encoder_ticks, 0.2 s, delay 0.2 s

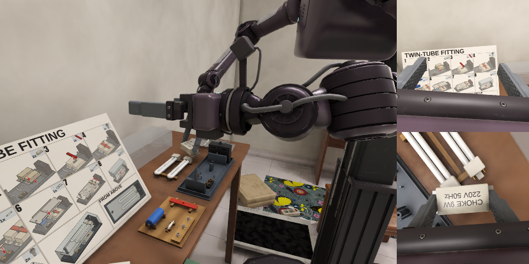R joints 68 37 -116 86 -28 -12 -98, 482 -123 70, 22 29 -93, 77 -64 -1, 76. L joints -46 1 45 130 -43 15 -163, 380 354 361, 98 -21 -7, -22 -97 -14, 110. Torso joints 918. Base. Camera 214 703 454, 25 -90 -35, -96 -28 2
2823,2473,731,3022,1732,1915,936,76,1530,2058,2557,3525,1562,2217,191,110,918,0,0,2048

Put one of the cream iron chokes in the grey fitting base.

2781,2469,777,3109,1695,1720,1139,66,1530,2058,2557,3525,1562,2216,191,110,918,0,0,2048
